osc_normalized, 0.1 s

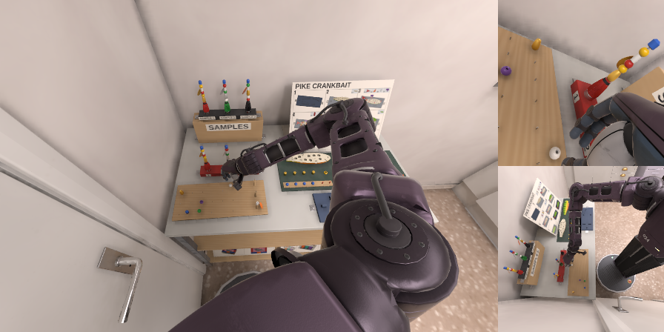R 466 -197 54, 0 0 -100, 94 35 0, 19, tips 13 23 105, 20 55 105, 5 55 105, -8 34 55, -18 33 50. Base. Head -34 54. Camera 111 -44 668, 49 -33 -81, -56 -83 0

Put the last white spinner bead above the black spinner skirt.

[-0.002, 0.008, -0.019, 0.000, 0.000, 0.000, 0.52, 0.000, 0.000, 0.000, 0.000, 0.000, 0.000, 0.000, 0.000, 0.000, 0.000, 0.000, 0.000, 0.000, 0.000, 0.000, 0.000, 0.000, 0.000, 0.000, 0.000]
